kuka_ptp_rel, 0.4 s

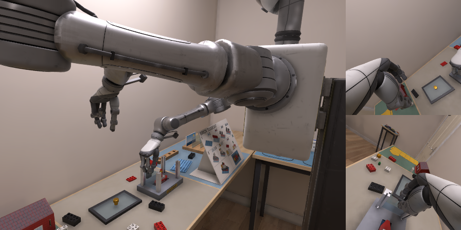R joints 55 40 -76 101 79 -42 -18, 563 -15 919, -6 4 -100, 11 99 4, 0, tips 18 45 133, 25 60 134, 6 62 134, -11 41 63. L joints 74 81 -64 123 -111 68 -121, 543 242 1198, 0 0 -100, -100 10 0, 47, tips 13 -19 134, 26 -82 136, 7 -83 136, -11 -43 71. Torso joints 873. Base. Camera -23 701 1387, 54 -82 -21, -83 -55 2

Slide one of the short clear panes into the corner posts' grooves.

R: PTP_REL {A1 0.14, A2 0.08, A3 0.08, A4 0.02, A5 0.21, A6 -0.10, A7 -0.06}
R: GRIP(3.0)
R: SET_thumb({thumb_x -0.4, thumb_y -3.7, thumb_z 0.8})
R: SET_index({index_x 1.1, index_y 6.0, index_z 2.2})
R: SET_middle({middle_x 0.1, middle_y 4.6, middle_z 1.2})
